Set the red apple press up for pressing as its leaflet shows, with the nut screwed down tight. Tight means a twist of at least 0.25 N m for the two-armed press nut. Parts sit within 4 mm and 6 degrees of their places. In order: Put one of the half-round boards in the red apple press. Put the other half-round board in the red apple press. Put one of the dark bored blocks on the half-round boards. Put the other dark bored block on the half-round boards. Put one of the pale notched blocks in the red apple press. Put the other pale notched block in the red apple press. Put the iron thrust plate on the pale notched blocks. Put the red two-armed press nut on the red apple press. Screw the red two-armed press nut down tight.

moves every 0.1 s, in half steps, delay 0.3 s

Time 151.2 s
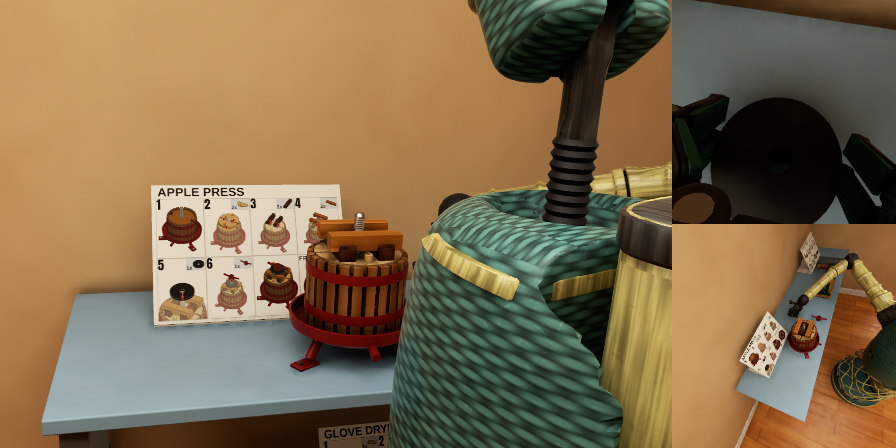C515 R569635629499586550600500502102e678557558

R456406454500494500500e484462499
R455408451500494500500e481462500
R453410453500492500500e477458501
R453410451500492500500e475454498
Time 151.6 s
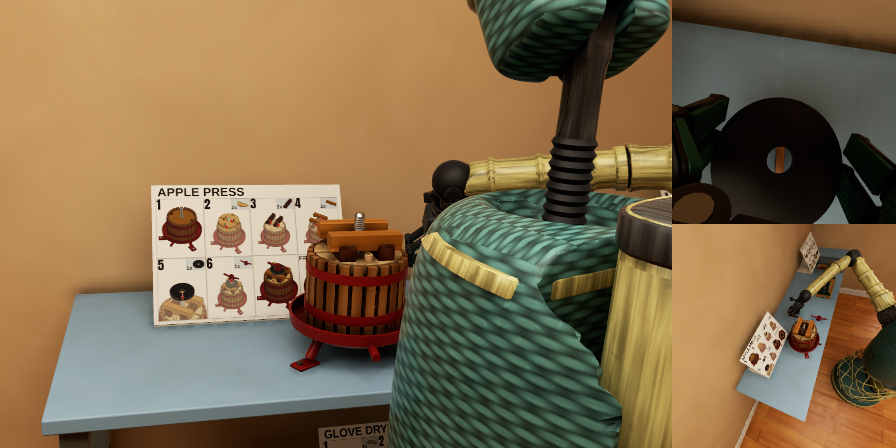C515 R562616621497586550600500506102e677550557

R454412449498494499500e471452499
R452412448500492500500e469450498
R450412448500492500500e467450497
R451414446500492500500
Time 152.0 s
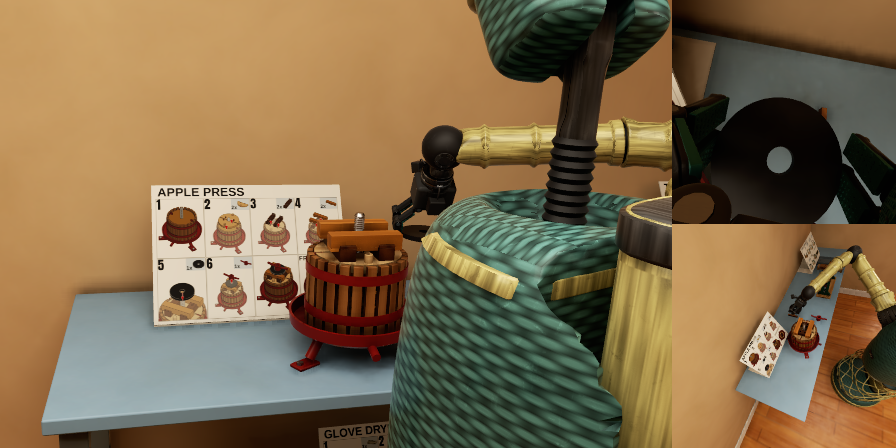C515 R552598611494586550599500511102e673541557

R449418443500492500500
R445426437500492500500
R440436432500494500500e450448498
R436452426498494499500e444454503
